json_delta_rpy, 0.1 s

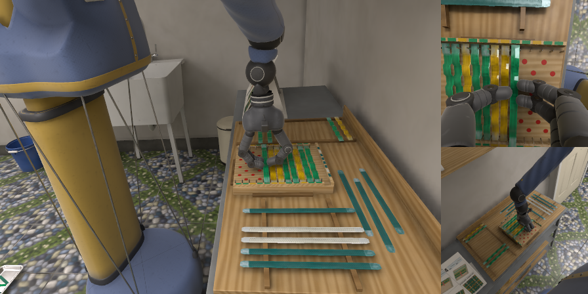R 630 -71 49, 5 -9 -100, -97 -23 -3, 7, tips 0 -16 159, 15 13 160, -15 14 160. Base. Camera 797 -789 499, -34 82 -46, 94 34 -9

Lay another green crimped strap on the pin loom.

{"arm": {"position": {"x": -0.3, "y": 0.5, "z": -0.5}, "rotation": {"roll": 0.0, "pitch": -0.1, "yaw": -0.2}, "grip": 0.00}}
